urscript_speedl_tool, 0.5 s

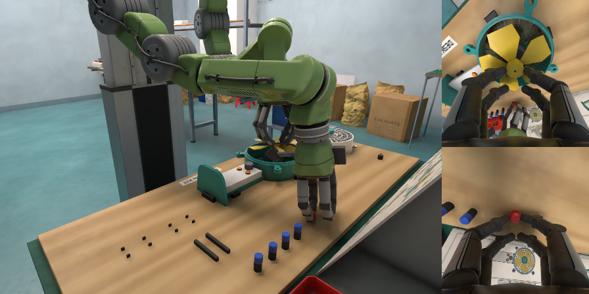R 189 320 456, 18 98 -10, 47 0 88, 16, tips 18 -16 146, 18 16 146, -18 10 144, -18 -8 143. L 141 248 675, 4 98 -20, 99 0 16, 26, tips 19 20 147, 18 -22 147, -18 -19 146, -18 20 146. Base. Camera 351, -1 37 93, 100 2 0

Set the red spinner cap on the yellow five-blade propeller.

speedl(in_tool([-0.009, -0.001, -0.047, 0.00, 0.00, 0.00]), a=5) # right
rq_move(253) # right
set_thumb([0.000, -0.007, 0.001]) # right
set_index([0.000, 0.008, 0.004]) # right
set_middle([0.000, 0.011, 0.004]) # right
set_ring([0.000, -0.011, 0.004]) # right
speedl(in_tool([0.004, 0.000, 0.019, 0.00, 0.00, 0.00]), a=5) # left
rq_move(234) # left
set_thumb([0.000, 0.000, 0.000]) # left
set_index([0.000, 0.000, 0.000]) # left
set_middle([0.000, 0.000, 0.000]) # left
set_ring([0.000, 0.000, 0.000]) # left
set_base([0.000, 0.000, 0.000])
